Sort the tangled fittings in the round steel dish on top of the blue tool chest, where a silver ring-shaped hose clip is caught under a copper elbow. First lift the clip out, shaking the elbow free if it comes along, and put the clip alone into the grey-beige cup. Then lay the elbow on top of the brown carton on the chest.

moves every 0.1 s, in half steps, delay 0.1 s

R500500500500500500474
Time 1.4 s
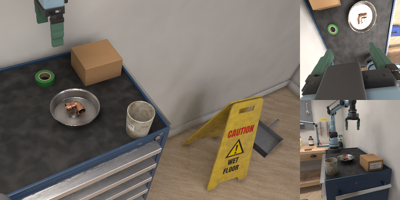C547 R458645425500600500554500416094

R504508498502490501500
R510522495503474502500
R514534492504464505500
R515536491504462505500
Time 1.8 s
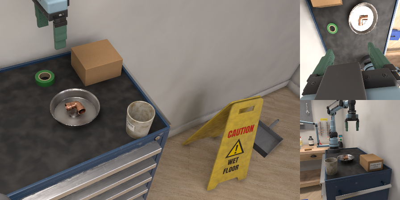C547 R460648424499600502563502423082

R515536491505462503500
R515536491505460503500
R515534491507460504500
R515534491508462503500
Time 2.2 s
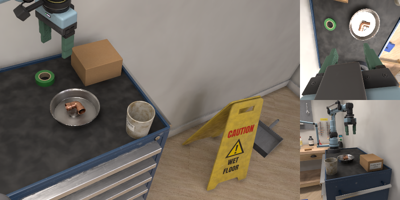C547 R463655422495600504582507443068

R515536491506462501500
R515536491506462501500
R514534492508462503500
R515534491509462501500
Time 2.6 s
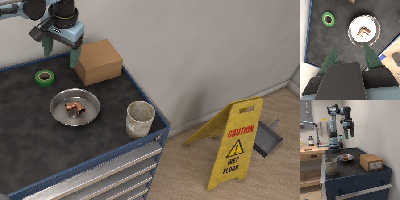C547 R466663420491599508594511469068

R514534492509460501500
R514536492509462501500
R514536492509462501500
R514536492509462501500
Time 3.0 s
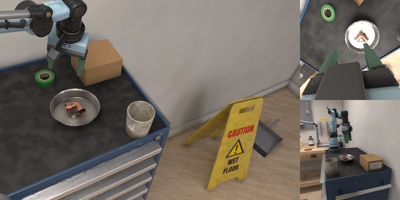C547 R469670418487599511599513497068

R514536492508462498500
R513536491510460499500
R513536491510462499500
R513536491510462499500
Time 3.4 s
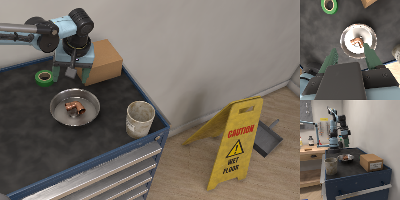C547 R472678417484598514596512525068

R511536493511462497500
R510538495513462499500
R510538495511462497500
R509538496511462497500
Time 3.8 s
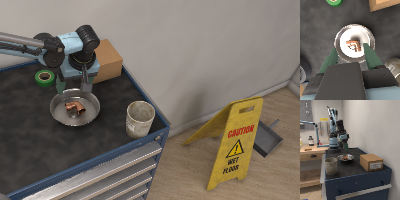C547 R474686415481596518586508551068

R508538495511462497500
R508538495514464497500
R506528499511474497500
R503514499506486499500
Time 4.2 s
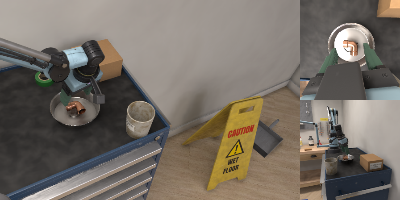C547 R476694415477595521569501572068

R501502498500496500500
hold
R500500500
R500506500
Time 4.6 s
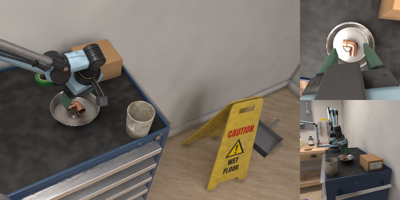C547 R476694414477595521567500575068

R500530500500502500500
R499552497500504500500
R499554497
R500544500
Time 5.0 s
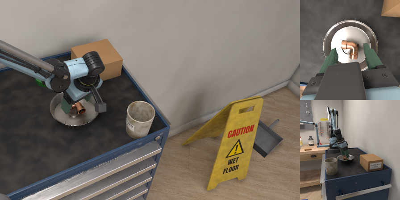C547 R476702414477595521568500573068

R500534500
R500524500
R500512500
hold
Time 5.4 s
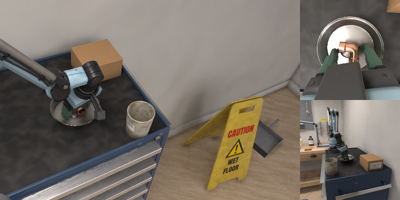C547 R476708414477595521568500573068

hold
R500500500500500500460
R500500500500500500460
R500500500500500500460
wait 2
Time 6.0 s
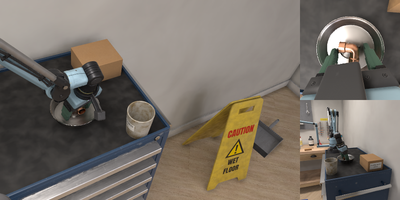C547 R476708414477595521568500573060

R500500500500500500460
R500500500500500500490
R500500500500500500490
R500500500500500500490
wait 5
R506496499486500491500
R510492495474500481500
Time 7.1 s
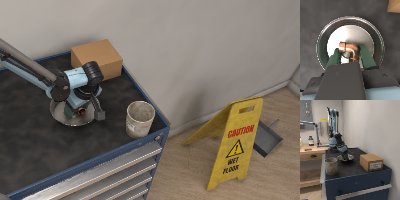C547 R476708414477595521568500573050

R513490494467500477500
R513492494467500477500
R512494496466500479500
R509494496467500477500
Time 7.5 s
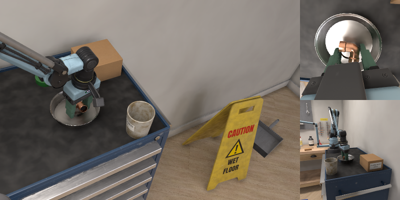C547 R478707413491600500568506573051

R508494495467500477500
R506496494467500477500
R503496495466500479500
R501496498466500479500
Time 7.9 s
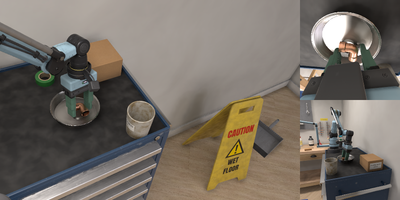C547 R480705412508597477570511571051

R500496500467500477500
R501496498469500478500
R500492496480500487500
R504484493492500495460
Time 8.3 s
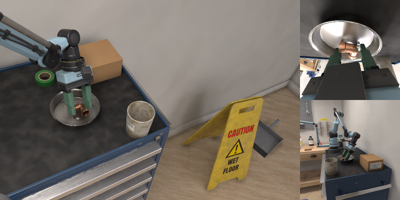C547 R480704412524585453572517567045

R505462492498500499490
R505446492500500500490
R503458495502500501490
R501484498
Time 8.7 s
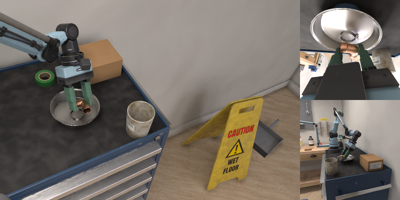C547 R481698410525584452573517567044

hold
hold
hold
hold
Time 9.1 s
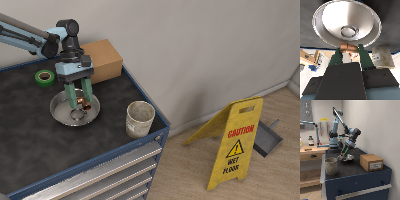C547 R481695410524584452572517567044

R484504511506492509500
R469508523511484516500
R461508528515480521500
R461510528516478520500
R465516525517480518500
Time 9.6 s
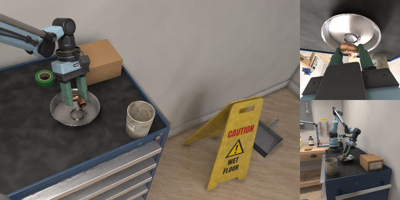C547 R476697414520589460564519574043

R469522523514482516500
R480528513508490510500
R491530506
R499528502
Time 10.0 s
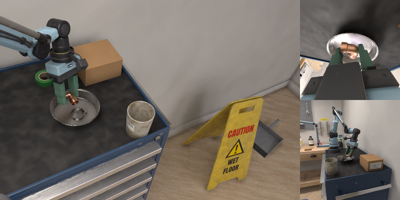C547 R470701418515594471553518583043

R500522500500500500510
R500512500500500500507
hold
R500500500
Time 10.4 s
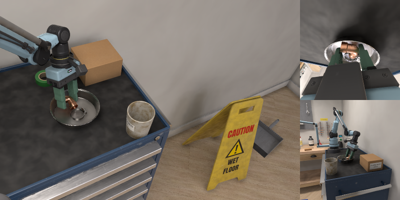C547 R470706418515595471553518583050

R500496500
R501474498
R501452498503502499512
R506450494512508503500
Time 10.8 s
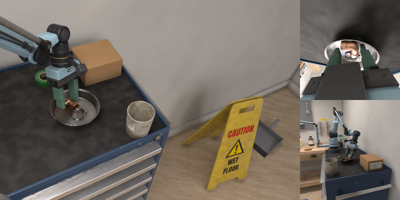C547 R470704418515595471553518583050

R515460488522514507500
R524472480527518510500
R529484476529518511500
R534490472529518511500
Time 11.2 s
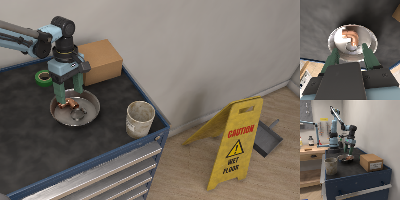C547 R473695416509598482559509580063

R531492472527518510500
R520496484517512506500
hold
R500500500
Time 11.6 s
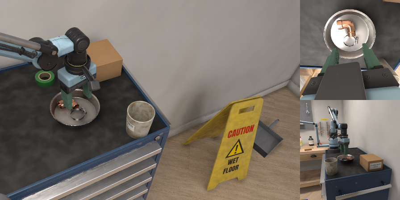C547 R479693411501600500568500573062

hold
hold
R500524500499496502500
R502548501499492502500
R503554502
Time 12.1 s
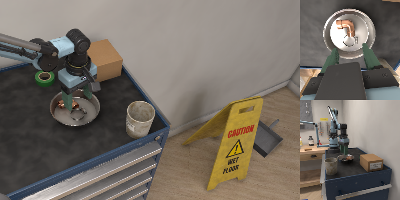C547 R479695411500600500567500574062

R502548501500496500500
R500538500
R500530500
R500522500
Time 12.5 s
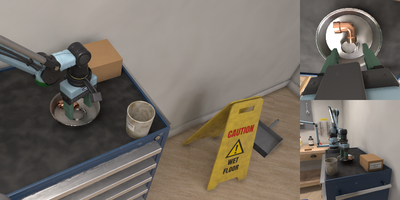C547 R479705411500600500565500576062

R500518500
hold
hold
R500500500
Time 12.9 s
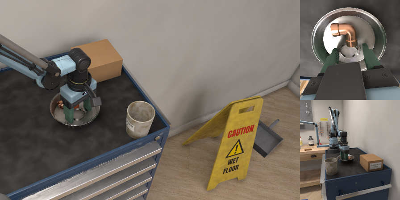C547 R479709411500600500565500576062

R500500500500500500460
R500500500500500500460
R500500500500500500460
hold
R500500500500500500460
R500500500500500500490
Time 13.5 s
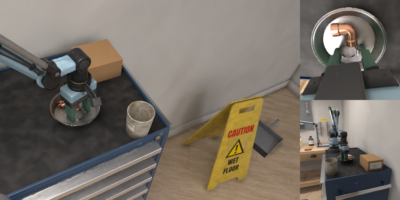C547 R479709411500600500565500576050

R500500500500500500490
R500500500500500500490
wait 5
R501498498
R504490498
R507458497
R511424497499500502500
R528406494494500506500
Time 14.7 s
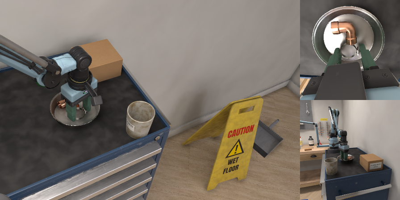C547 R480705411500600500565500576050

R549408490486500510500
R572426486483500513500
R592444485483500513500
R603464482484500514500
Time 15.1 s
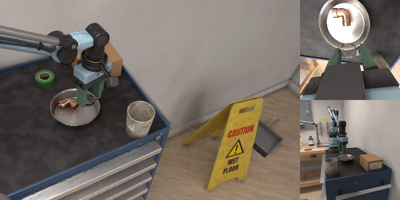C547 R489687409493599492564510576050

R606478482484500514500
R604488480484500514500
R598494483485500512500
R582504486487500509500
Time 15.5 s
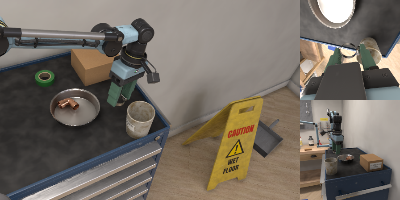C547 R510682406483597481562526574050

R564510488490500505500
R535508493493500503500
R511504497
hold
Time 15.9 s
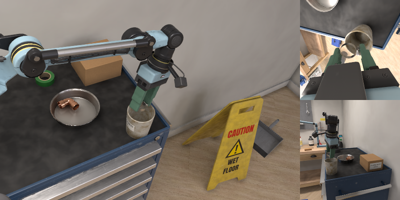C547 R524682403478594474561534571050

hold
hold
R502516501
R502532501
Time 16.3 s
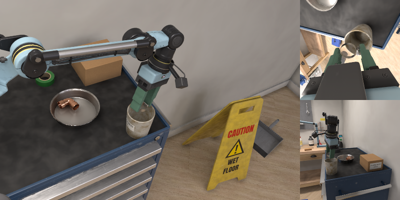C547 R524683403478594474561534571050

R502536501
R502530501
R502524501
R500518500500500500510
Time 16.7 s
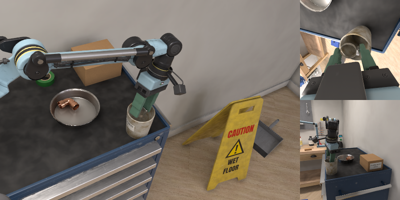C547 R524690403478594474561534571050

R500510500500500500506
hold
hold
hold
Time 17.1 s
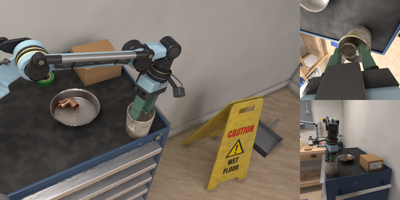C547 R524692403478594474561535571050

hold
hold
hold
R497470501501500498500
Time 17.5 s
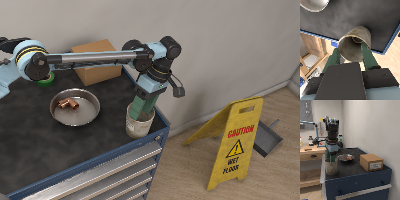C547 R524692403478594474561534571056

R488440504504500498484
R461440513506502494500
R431458520511504490500
R409488525513504487500
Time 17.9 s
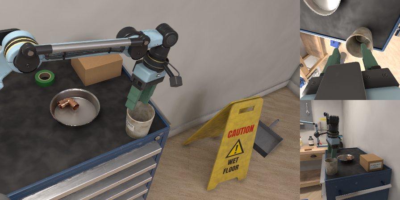C547 R519682405480595477563530572048

R399512529513504487500
R398530531515506488500
R399540529515506488500
R399546529515506488500
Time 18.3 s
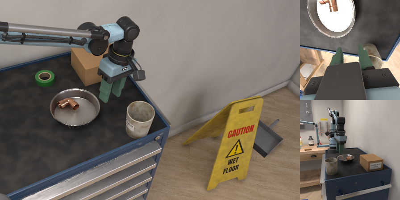C547 R498685411490599487567516572040

R404544529515504488500
R412540527514504490500
R425536521513504491500
R454522513508502495500
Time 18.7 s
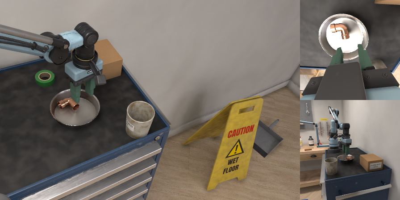C547 R479694416498600497571503571040

R480508506
R497500501500500500500
hold
hold
R502524501500498500500
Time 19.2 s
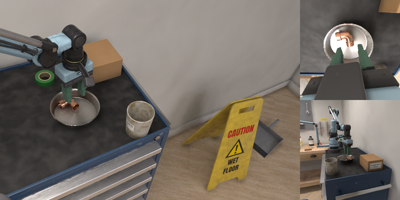C547 R475696417500600500571500570040

R502546501500496500500
R500550500
R500542500
R500532500
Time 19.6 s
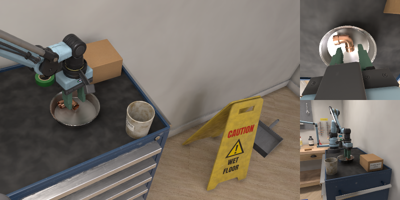C547 R475704418500600500570500572040

R500526500
R500514500
hold
hold
